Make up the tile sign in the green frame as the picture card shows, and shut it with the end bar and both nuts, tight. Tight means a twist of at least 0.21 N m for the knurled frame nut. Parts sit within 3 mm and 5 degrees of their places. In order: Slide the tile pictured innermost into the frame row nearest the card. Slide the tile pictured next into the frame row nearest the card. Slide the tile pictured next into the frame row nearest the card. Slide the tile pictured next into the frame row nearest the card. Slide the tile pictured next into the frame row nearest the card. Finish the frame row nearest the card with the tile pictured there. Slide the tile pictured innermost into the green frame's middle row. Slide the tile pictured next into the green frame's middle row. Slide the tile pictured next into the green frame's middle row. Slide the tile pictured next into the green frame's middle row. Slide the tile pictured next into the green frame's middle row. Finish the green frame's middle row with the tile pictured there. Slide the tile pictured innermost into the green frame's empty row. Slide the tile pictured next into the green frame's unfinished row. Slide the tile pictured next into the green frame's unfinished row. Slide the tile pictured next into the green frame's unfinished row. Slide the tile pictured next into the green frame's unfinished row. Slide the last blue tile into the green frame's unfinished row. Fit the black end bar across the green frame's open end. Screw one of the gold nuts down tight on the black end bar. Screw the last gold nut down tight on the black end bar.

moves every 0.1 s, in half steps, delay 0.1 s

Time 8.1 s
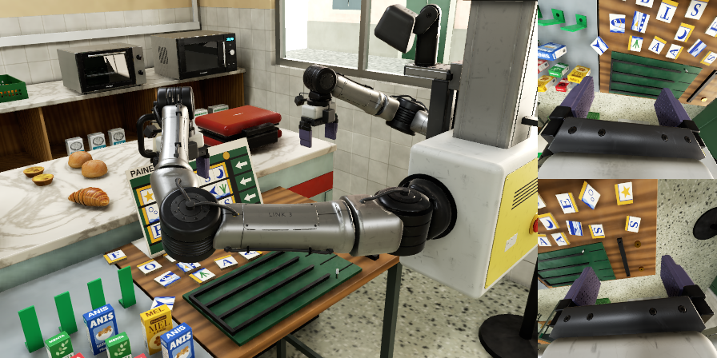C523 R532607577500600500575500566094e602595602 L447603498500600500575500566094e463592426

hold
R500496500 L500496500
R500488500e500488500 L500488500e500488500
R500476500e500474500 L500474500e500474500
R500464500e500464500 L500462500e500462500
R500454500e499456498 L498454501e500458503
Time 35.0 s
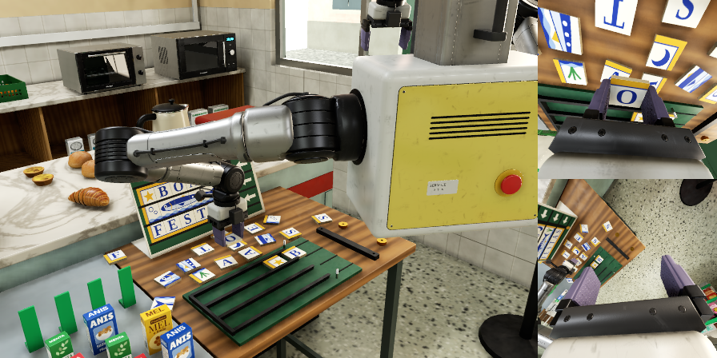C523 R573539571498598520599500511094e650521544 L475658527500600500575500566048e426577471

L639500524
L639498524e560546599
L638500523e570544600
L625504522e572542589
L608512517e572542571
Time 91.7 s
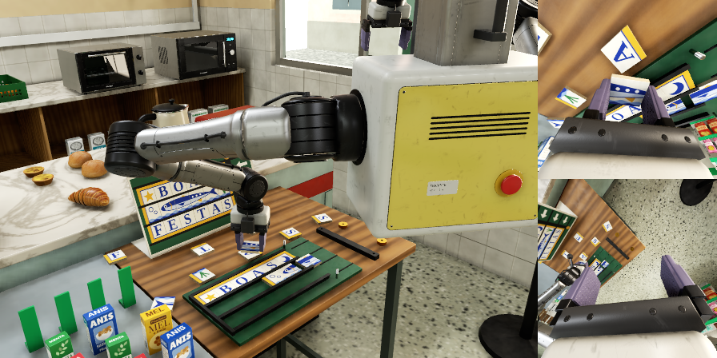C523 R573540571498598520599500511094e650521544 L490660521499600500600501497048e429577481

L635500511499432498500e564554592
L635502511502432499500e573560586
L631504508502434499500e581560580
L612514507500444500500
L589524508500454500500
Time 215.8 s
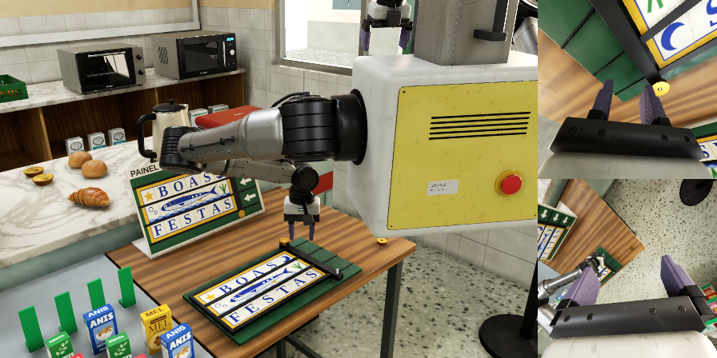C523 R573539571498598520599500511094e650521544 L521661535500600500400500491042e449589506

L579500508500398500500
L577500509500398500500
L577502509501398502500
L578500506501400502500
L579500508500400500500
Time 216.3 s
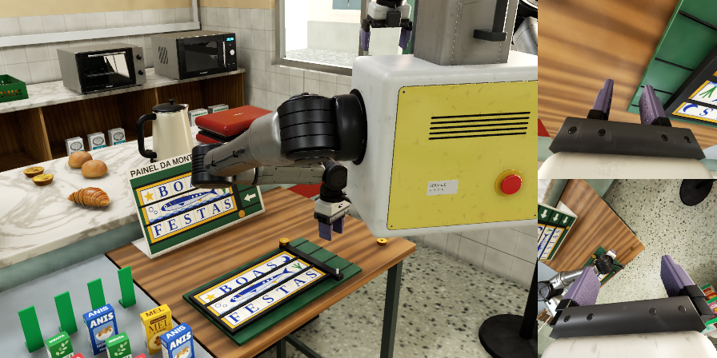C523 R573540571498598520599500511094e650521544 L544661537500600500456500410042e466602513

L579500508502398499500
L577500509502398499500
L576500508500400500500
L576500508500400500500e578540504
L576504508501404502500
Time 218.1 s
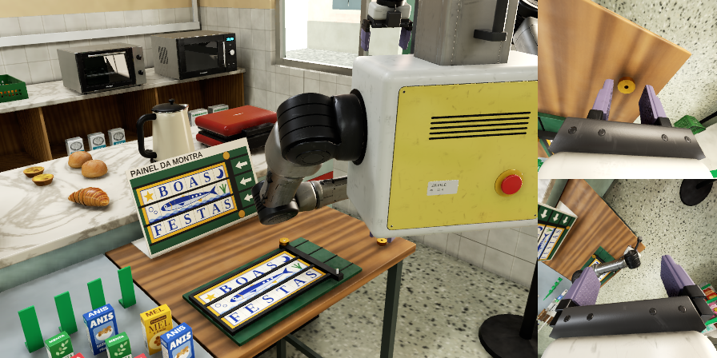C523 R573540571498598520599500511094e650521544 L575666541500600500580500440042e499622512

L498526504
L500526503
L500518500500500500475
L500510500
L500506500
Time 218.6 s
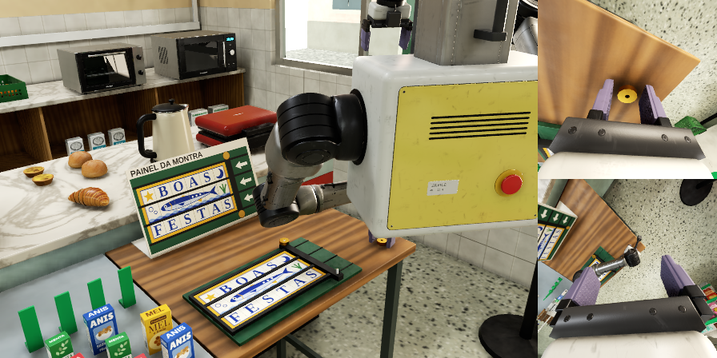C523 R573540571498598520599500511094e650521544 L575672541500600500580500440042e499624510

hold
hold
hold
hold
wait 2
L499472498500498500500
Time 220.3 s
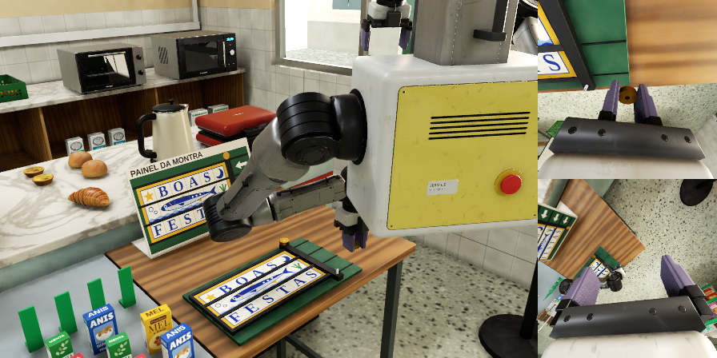C523 R573540571498598520599500511094e650521544 L546657507501600500580500560025e467626489

L445500436501430502500e454512420
L465500461501454502500
L483500480500476500500
L494500492
L499500498500498500500
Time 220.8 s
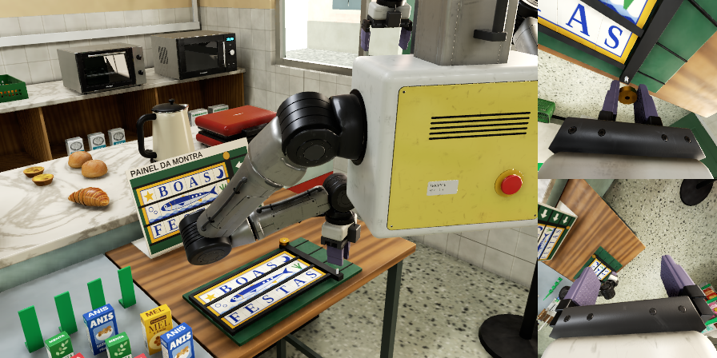C523 R574540571498598520599500511094e650521544 L537657497500600500552500586025e460627477

hold
hold
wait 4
L498510501
L497520500
L499524498
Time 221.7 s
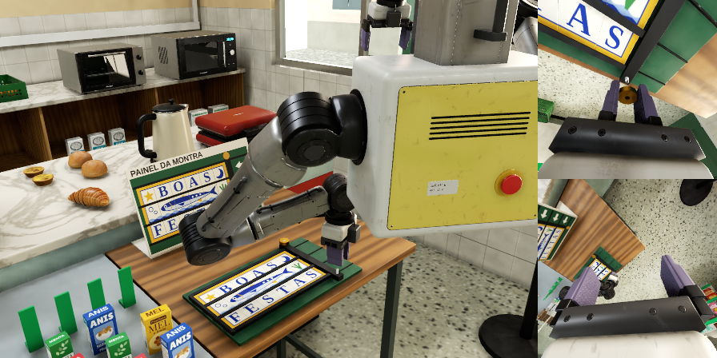C523 R573539571498598520599500511094e650521544 L537658497500600500552500586025e459627476

L500518497
L500514500
L500510500
L500508500
L500506500
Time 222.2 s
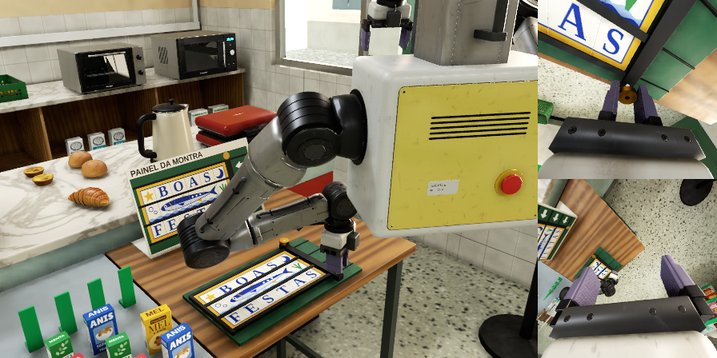C523 R573540571498598520599500511094e650521544 L537663497500600500552500586025e459628474

L500504500
hold
hold
L500504500
L500508500500502500500
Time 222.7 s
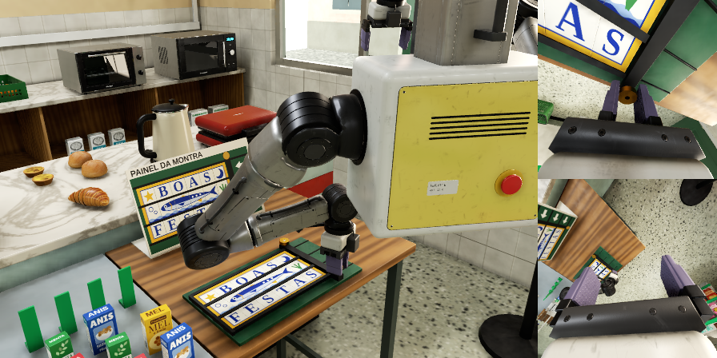C523 R573540571498598520599500511094e650521544 L537664497500600500552500585025e459628474

L500508500500512500500
L500504500500528500500
L500502500500562500500
L498502501500596500500e485466548
L497502500500614500500
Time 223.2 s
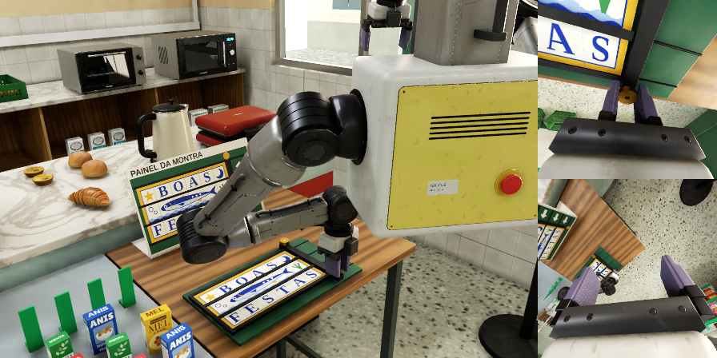C523 R573540571498598520599500511094e650521544 L537664497500600500589500546025e457624479

L497502500500616500500
L497502500500616500500e491458550
L497502500500616500500
L497502500500618500500
L496502501500618500500
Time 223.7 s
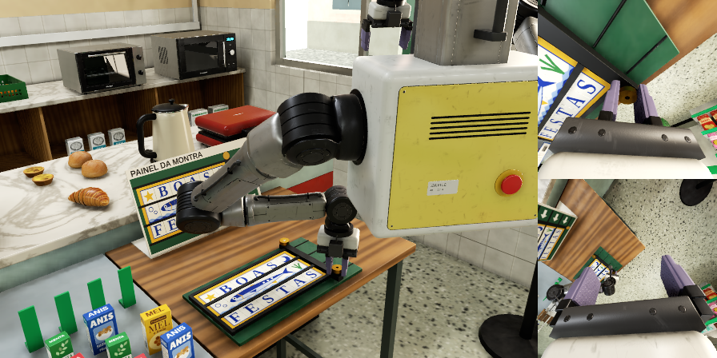C523 R574540571498598520599500511094e650521544 L537664497500600500588500453025e455614492

L496502501500616500500e501454550
L496502501500616500500
L496502501500618500500
L496502501501618502500
L497502502501616502500e516452550
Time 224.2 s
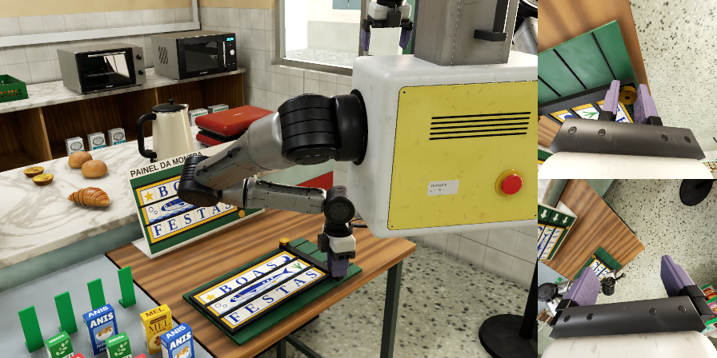C523 R574540571498598520599500511094e650521544 L537665497501600500489500401025e457602505

L497502502501616502500
L495502503501616502500
L495502503501616502500
L495502503501616502500e534444552
L497502502500616500500
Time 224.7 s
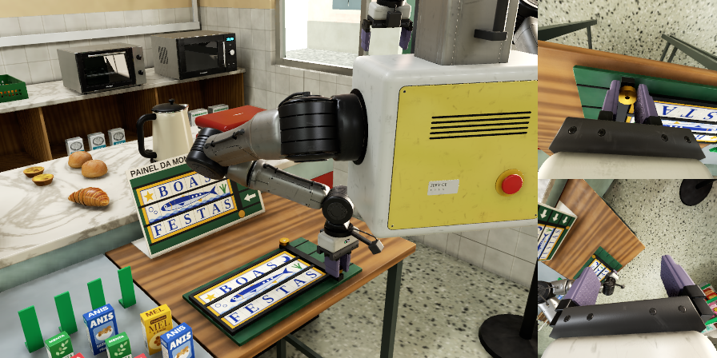C523 R574540571498598520599500511094e650521544 L537665497500600500407500462025e463589518

L497502502500616500500
L497502502501614502500e539456538
L497502502501612502500e521478519
L497502502500610500500e501498502
L497502502500610500500e497500500
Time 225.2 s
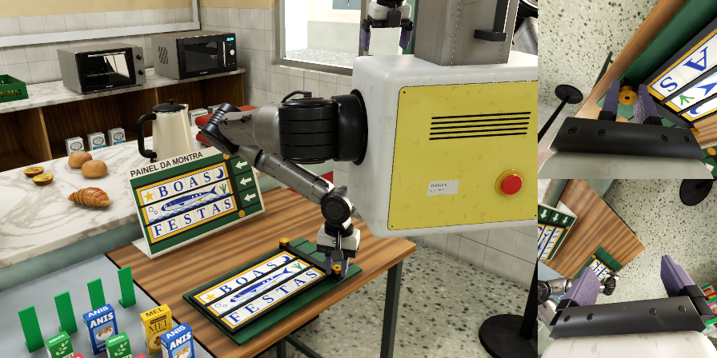C523 R574540571498598520599500511094e650521544 L537665497500600500415500552025e471580526

L497502502500610500500e499502498
L497502502500580500500e494506495
L497500502500534500500
L497500502500508500500
hold
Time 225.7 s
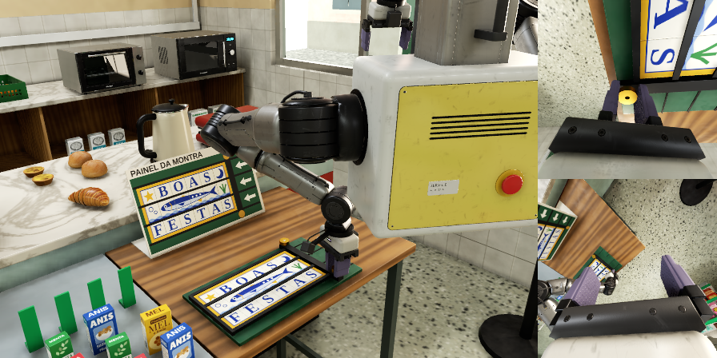C523 R574540571498598520599500511094e650521544 L537665497500600500456500590025e470581526

L497502502500498500515
L497502502500492500509e491510491
L498502501500484500500e478522483
L500500497500452500500e464548462
L502500496500412500500
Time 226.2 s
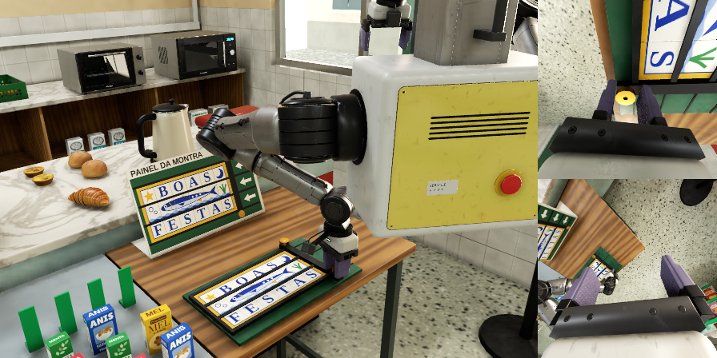C523 R573540571498598520599500511094e650521544 L537665497500600500442500581034e466586521

L500500497500388500500
L501500502503382500500
L501500502503382500500
L500502500500382500500
L499502498500382500500
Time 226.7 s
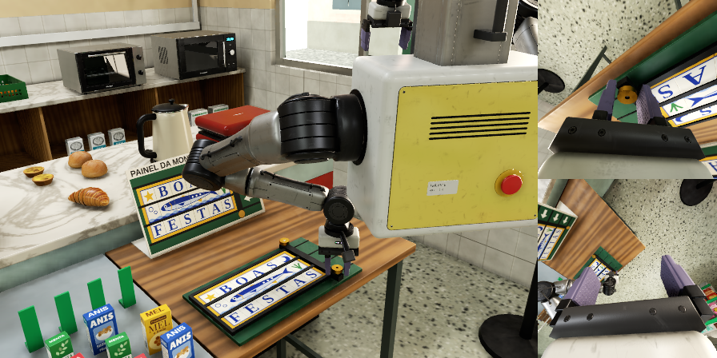C523 R574539571498598520599500511094e650521544 L537665497500600500401500489034e458600508

L500500500500382500500
L502500499500382500500
L500500500501382502500
L500502500501384502500
L500502500500386500500e497530465
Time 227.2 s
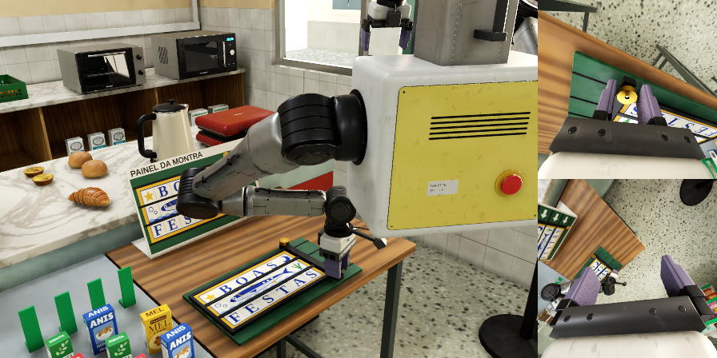C523 R573540571498598520599500511094e650521544 L537665497500600500474500403034e455612494

L500500500500386500500
L501498502501384502500
L502500499501382502500
L502502499500382500500
L500502500500382500500
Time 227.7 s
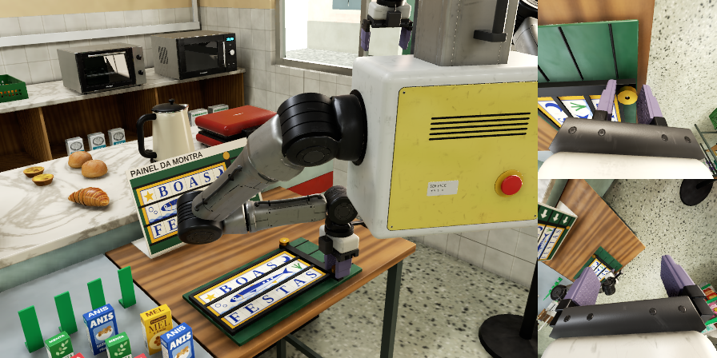C523 R574539571498598520599500511094e650521544 L537665497500600499565499424034e456622483

L500500500501382502500e512534450
L500500500501382502500
L500500500502382499500
L502500499502382499500
L502500499501382502500e530538445
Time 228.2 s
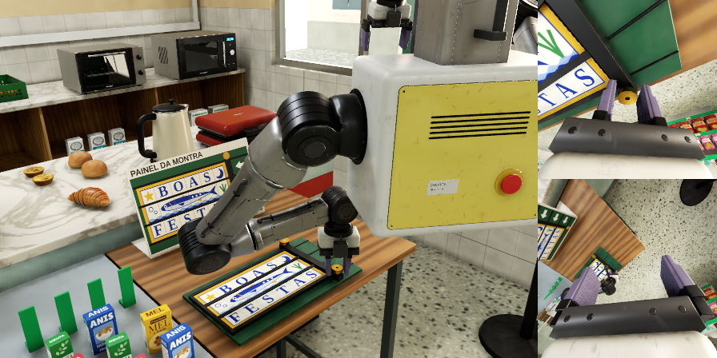C523 R573540571498598520599500511094e650521544 L537665497500600500594500534034e461632468

L501500502501382502500
L501500502500382500500
L502500499500382500500
L502502499500384500483e551536437
L500500500501418502500
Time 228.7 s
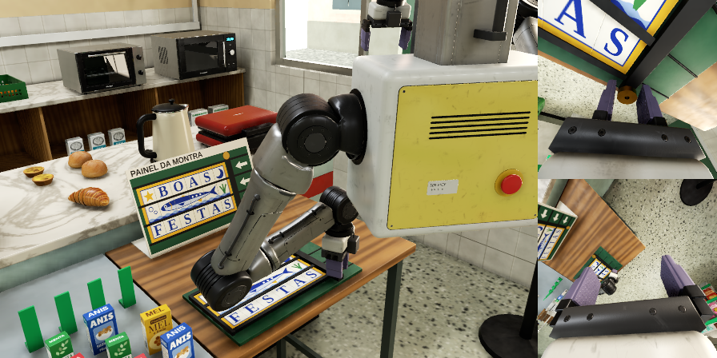C523 R573540571498598520599500511094e650521544 L537665497501600499524500597034e473642451

L498500501501472502500
L498500501500532500500
L498500501500584500500
L500500500500612500500e447464567
L500500500500618500500
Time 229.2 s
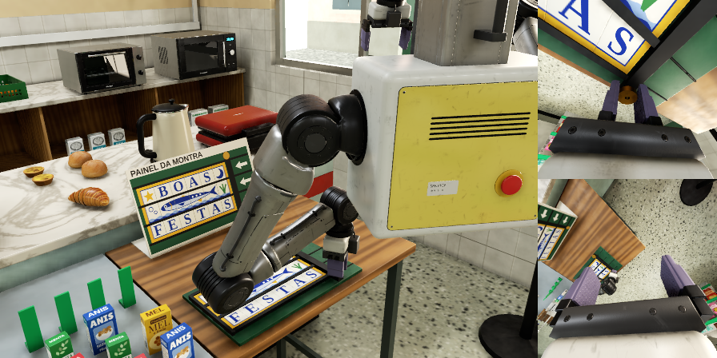C523 R573539571498598520599500511094e650521544 L537665497500600500557500582025e468638457

L500500500500620500500
L500500500500620500500
L500500500499620498500
L500500500499620498500e473458563
L500500500500620500500
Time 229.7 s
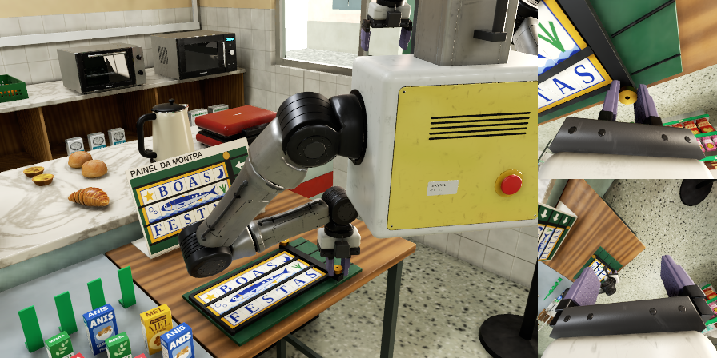C523 R573540571498598520599500511094e650521544 L537665497500600500599500487025e459628474

L501500502500618500500
L501500502500618500500
L500500500500618500500
L500500500500618500500e491456553
L500500500500620500500
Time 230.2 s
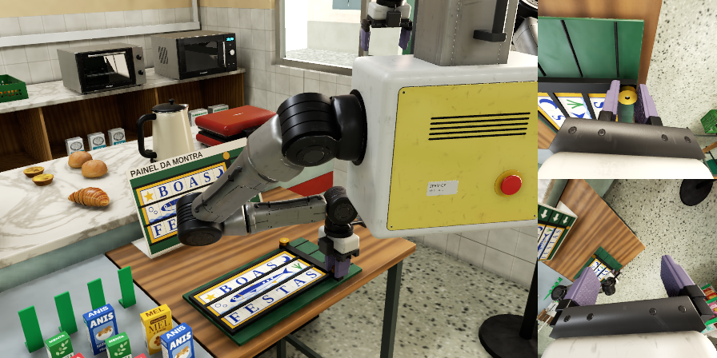C523 R573539571498598520599500511094e650521544 L537665497500600500534500406025e456618488

L500500500500620500500
L500500500500618500500
L500500500500618500500
L500500500498618501500
L500500500498618501500e511454554
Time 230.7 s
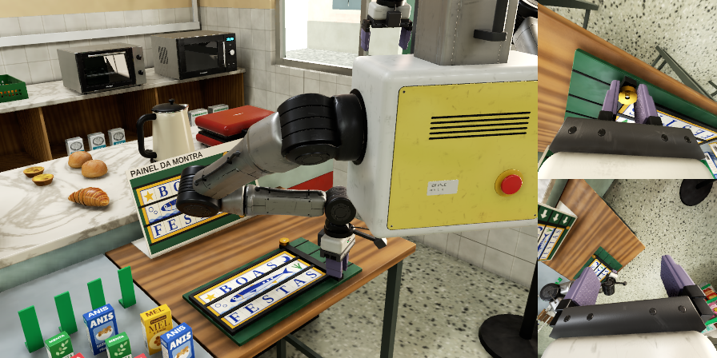C523 R573540571498598520599500511094e650521544 L537665497500600500432500427025e456607501

L500500500500618500500
L499500498500618500500
L499500498498618501500
L499500498498618501500
L499500498500618500500
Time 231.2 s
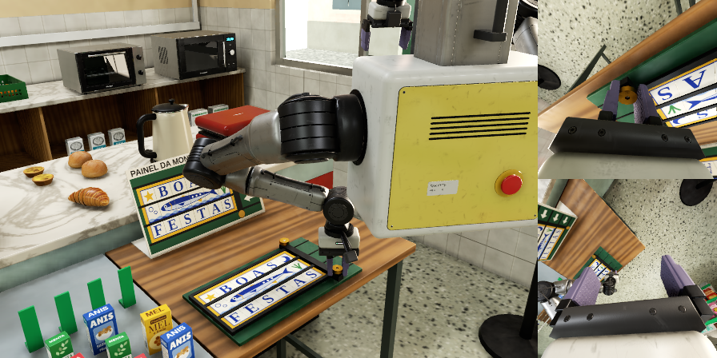C523 R573539571498598520599500511094e650521544 L537665497500600500404500527025e461594514

L497500500500618500500
L497500500498618501500
L497500500498588501500
L497500500500542500500
hold
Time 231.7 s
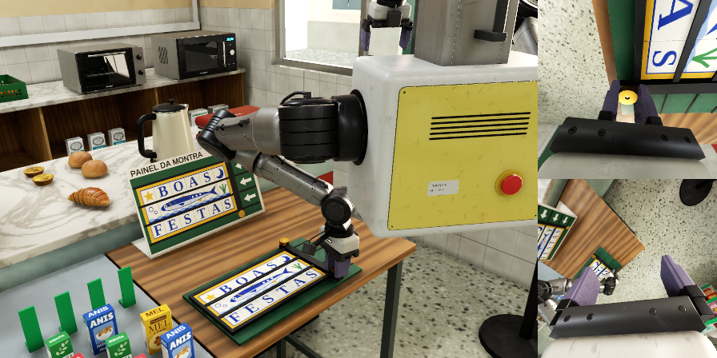C523 R574540571498598520599500511094e650521544 L537665497500600500456500590025e469583524

hold
L497500500500492500514
L497500500500476500509e481524479
L497500500500438500500e462550456
L497500500500402500500
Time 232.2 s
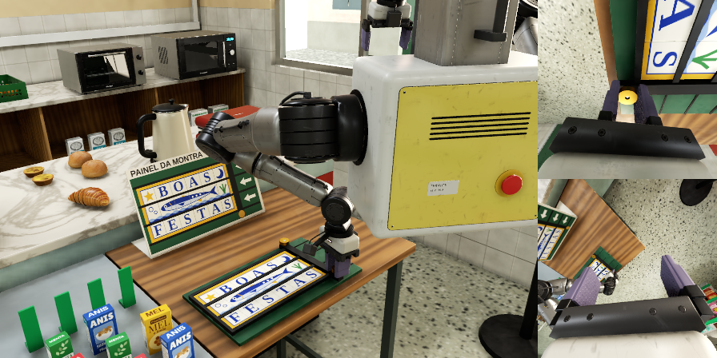C523 R573539571498598520599500511094e650521544 L537665497500600500431500572038e465587520

L500500500500384500500
L503500500500382500500
L501502502500382500500
L500502500501380502500
L500500500501380502500
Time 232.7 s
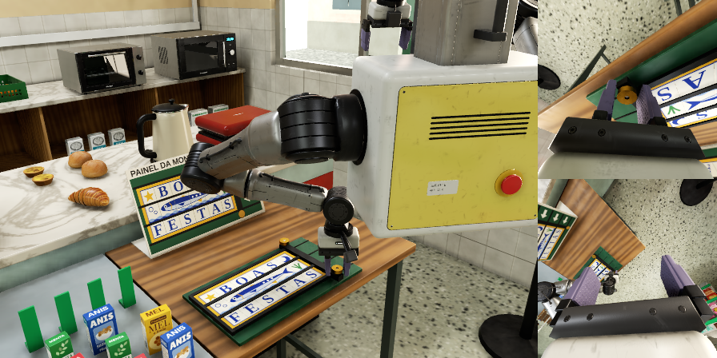C523 R573540571498598520599500511094e650521544 L537665497500600500404500471034e457602506

L502500499500382500500
L500500500500382500500
L500500500501382502500
L500500500501384502500e497534461
L502502499500386500500
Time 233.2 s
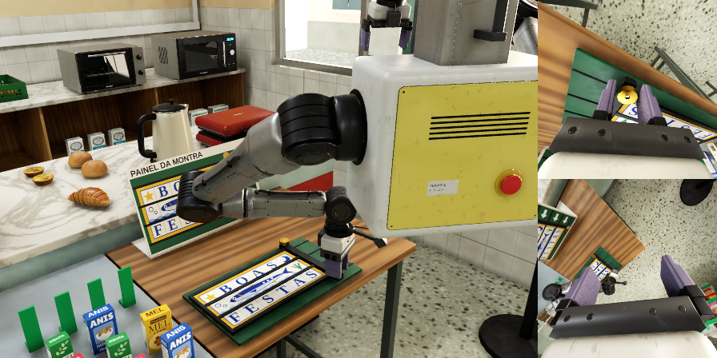C523 R573540571498598520599500511094e650521544 L537665497500600500470500405034e455613494

L500500500502386499500
L499500498500384500500e503536456
L500500500501382502500
L501500502501382502500
L503500500500382500500
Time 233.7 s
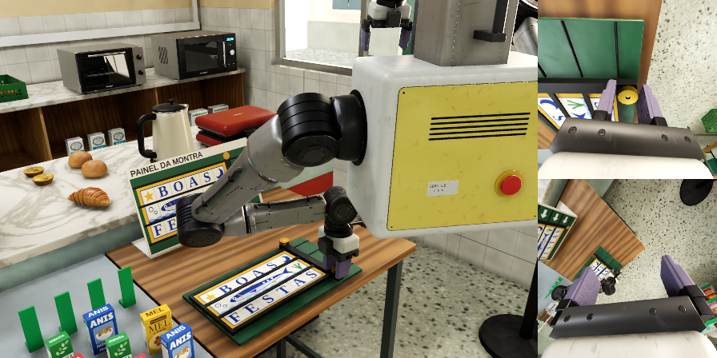C523 R573539571498598520599500511094e650521544 L537665497500600500570500429034e457623481

L502502499500382500500
L500502500500382500500
L500500500501382502500e521534446
L500500500501382502500
L500500500501382502500
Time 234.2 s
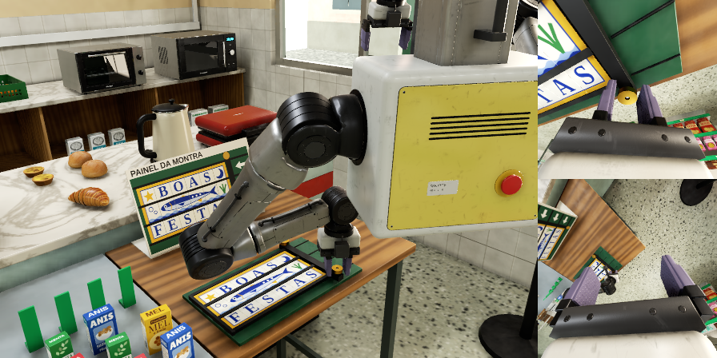C523 R573539571498598520599500511094e650521544 L537665497500600500596500529034e462633466

L502500499502382499500
L502500499502382499500e541536437
L502500499500382500500
L501500502501388502483
L502500499501434502500
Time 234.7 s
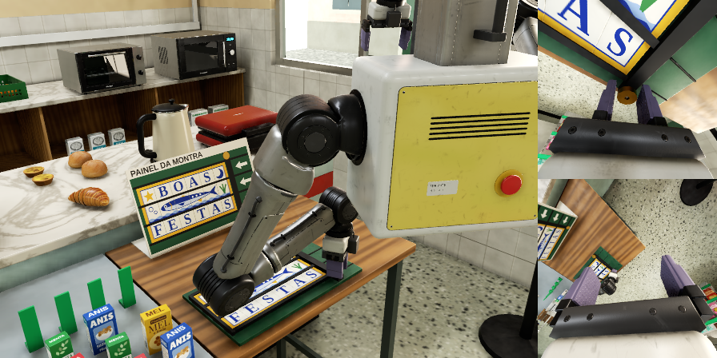C523 R573540571498598520599500511094e650521544 L537665497500600500512500599034e475643449

L500500500500490500500
L497500502500550500500e468484535
L498500501500594500500
L498500501500616500500
L498500501500622500500e449460570
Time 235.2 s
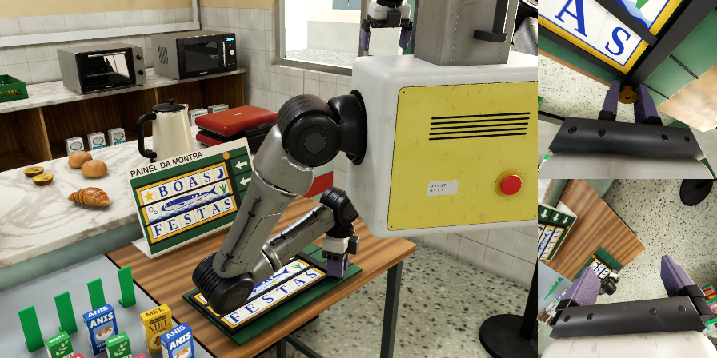C523 R573540571498598520599500511094e650521544 L537665496500600500569500572025e469639457

L498500501500622500500
L500500503500622500500
L500500503500622500500
L500500503500622500500e472456564
L500500503500622500500
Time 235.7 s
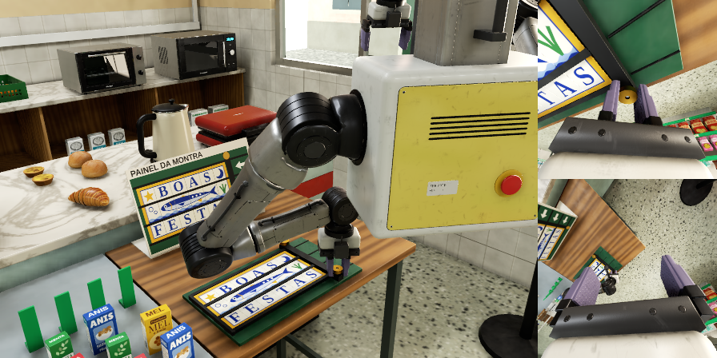C523 R573540571498598520599500511094e650521544 L537665496500600500598500481025e459628473

L500500503500620500500
L501500502499620498500
L501500502499622498500
L501500502499622498500
L501500502500620500500e493456556
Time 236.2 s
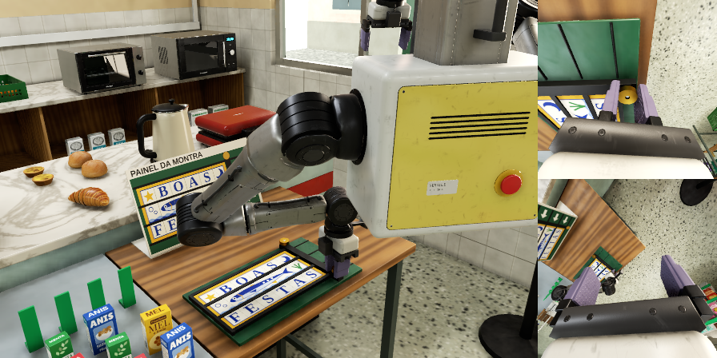C523 R573540571498598520599500511094e650521544 L537665497500600500528500404025e456618487

L501500502500620500500
L503500500500622500500
L502500499500622500500
L502500499499620498500
L502500499498620501500
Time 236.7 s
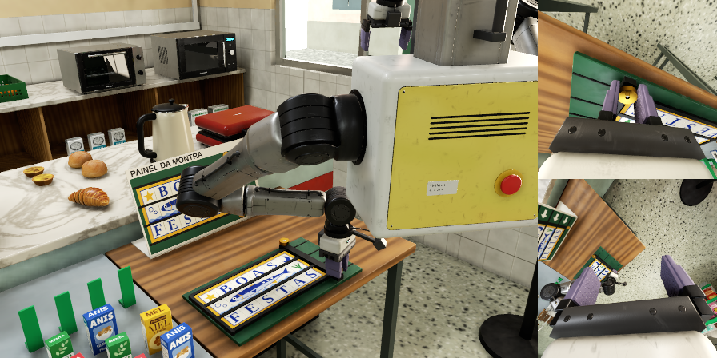C523 R573539571498598520599500511094e650521544 L537665497500600500427500431025e456607500

L502500499500618500500
L500500497500618500500e518448553
L499500498498618501500
L499500498498618501500
L499500498500618500500
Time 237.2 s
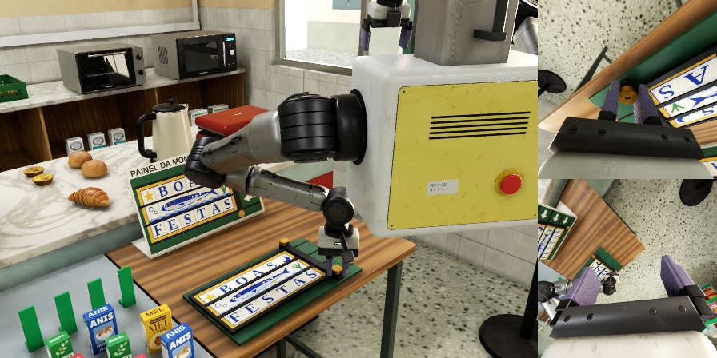C523 R574539571498598520599500511094e650521544 L537665497500600500410500543025e461594514

L499500498500618500500
L497500500498614501500
L497500500498576501500
hold
L496500501500504500500
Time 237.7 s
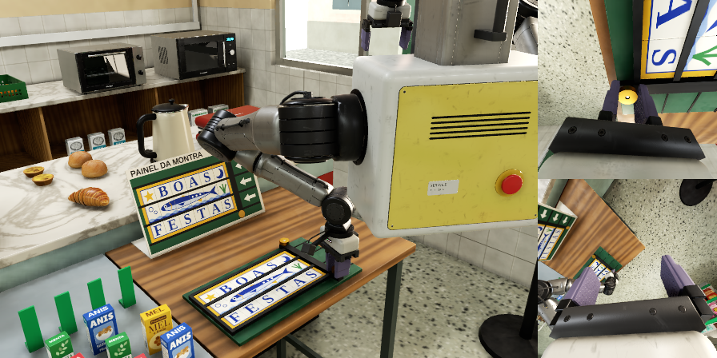C523 R574540571498598520599500511094e650521544 L537665497500600500456500590025e469583524

hold
hold
L496500501500490500515e492512489
L497500500500476500509e477530474
L497500500500438500500e463552455
L497500500500402500500
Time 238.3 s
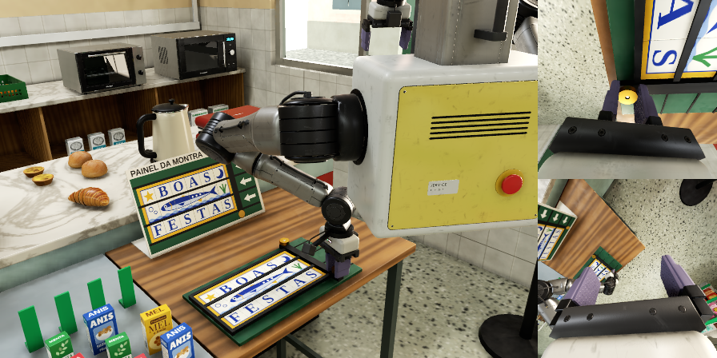C523 R573539571498598520599500511094e650521544 L537665497500600500438500579034e464589519

L499500498500384500500
L501500502501380502500
L501502502501382502500
L500502500500382500500
L499500498500382500500
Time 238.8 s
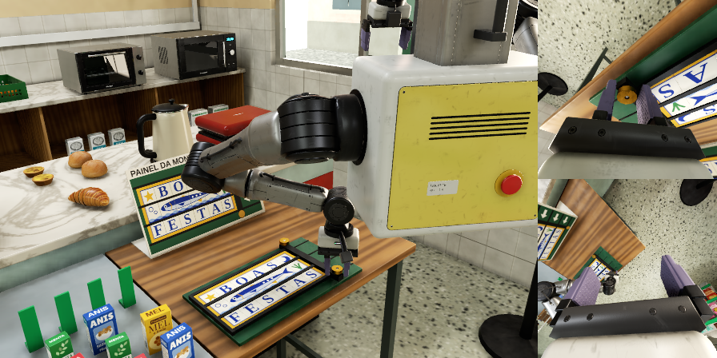C523 R573539571498598520599500511094e650521544 L537665497500600500400500493034e457603505

L500500500500382500500
L500500500501382502500
L500500500501382502500
L502500499500384500500e498532462
L500502500500386500500
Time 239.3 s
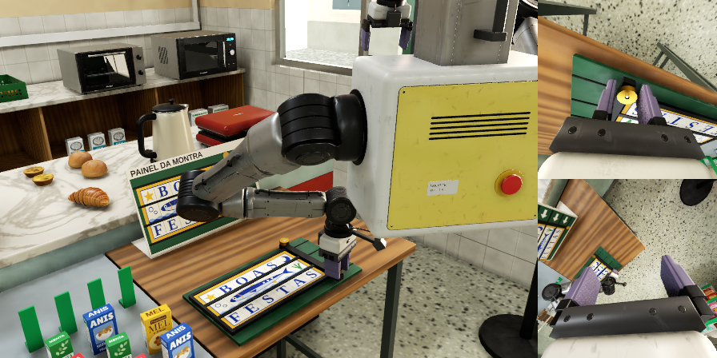C523 R573540571498598520599500511094e650521544 L537665497500600500460500408034e455614493

L500500503501386502500
L500500500501382502500
L502500499500382500500
L502502499500382500500
L500502500501382502500e513536452
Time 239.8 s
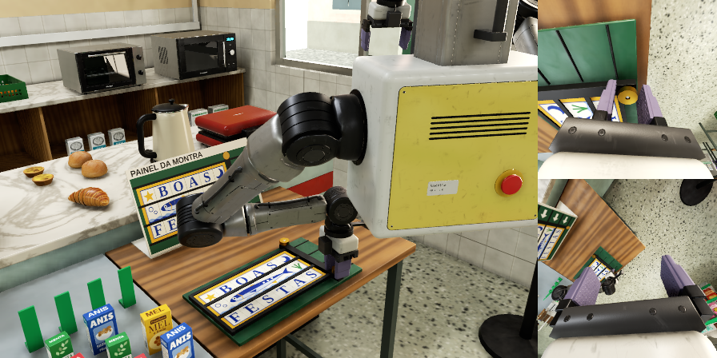C523 R573540571498598520599500511094e650521544 L537665497500600499562499421034e457624480

L502500499501382502500
L500500500502382499500
L502500499502382499500
L500500500500382500500
L501500502500382500500e534536444
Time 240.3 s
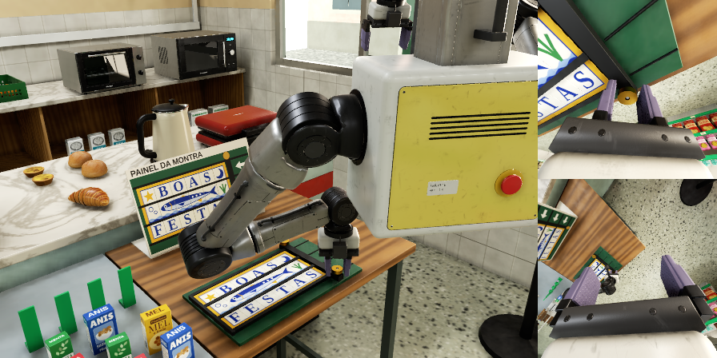C523 R573540571498598520599500511094e650521544 L537665497500600500598500519034e463634465

L500500500501382502500
L500500500501382502500
L502500499500382500500
L502500499500388500483e557530438
L500500500500434500500
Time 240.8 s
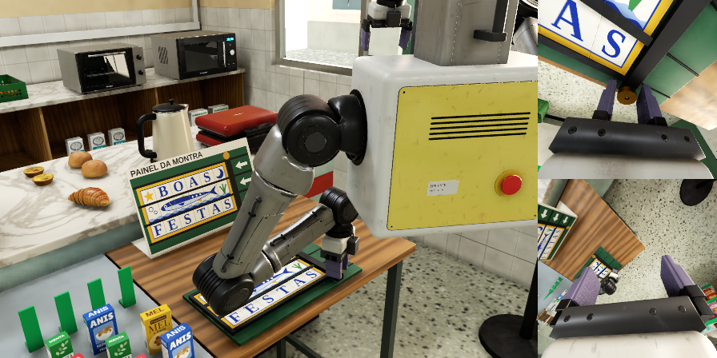C523 R573540571498598520599500511094e650521544 L537665497500600500528500596034e476643448

L498500501501490502500
L500500503501550502500
L501500502500594500500
L500500500500616500500e443464569
L500500500500620500500
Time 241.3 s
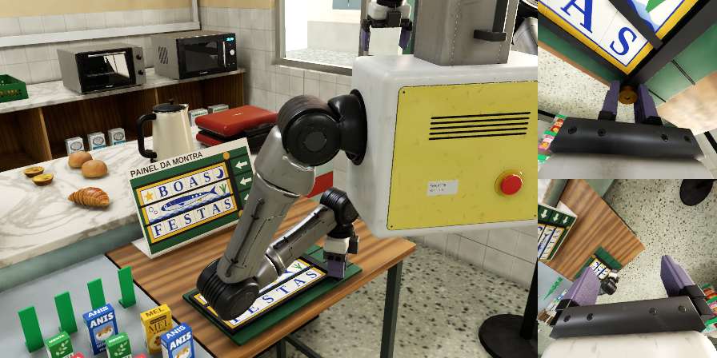C523 R573540571498598520599500511094e650521544 L537665497500600500553500585025e469639456

L500500500499620498500
L500500500499620498500
L500500500500620500500e466458566
L501500502500622500500
L501500502500620500500
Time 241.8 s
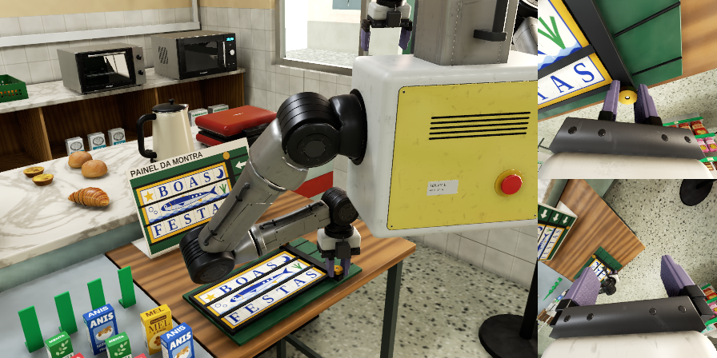C523 R573540571498598520599500511094e650521544 L537665497500600500600500492025e459629472

L501500502500620500490
L501500502500620500500
L500500500500620500500
L500500500500618500500
L500500500500618500500e495458555
